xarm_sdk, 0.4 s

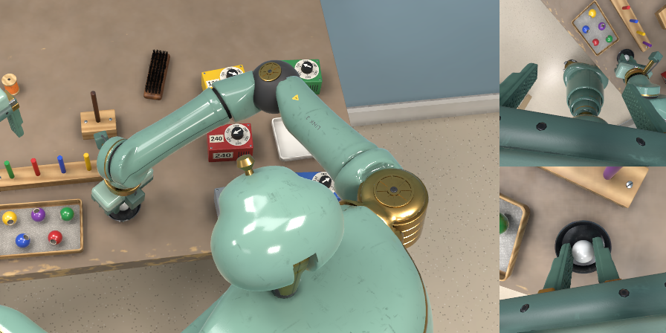R 509 -43 27, 17 -2 -99, 0 -100 2, 27. L 554 151 385, 0 0 -100, 0 -100 0, 110. Camera -129 352 1472, 32 -38 -87, -70 -71 6
right.set_servo_cartesian([508.9, -43.1, 26.5, 178.8, -9.8, 0.1])
right.set_gripper_position(207)
left.set_servo_cartesian([554.5, 150.9, 385.1, -180.0, 0.0, 0.0])
left.set_gripper_position(850)

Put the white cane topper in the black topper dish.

right.set_servo_cartesian([508.7, -42.4, 23.0, 178.8, -10.0, 0.2])
right.set_gripper_position(0)
left.set_servo_cartesian([554.3, 150.8, 385.2, -180.0, 0.0, 0.0])
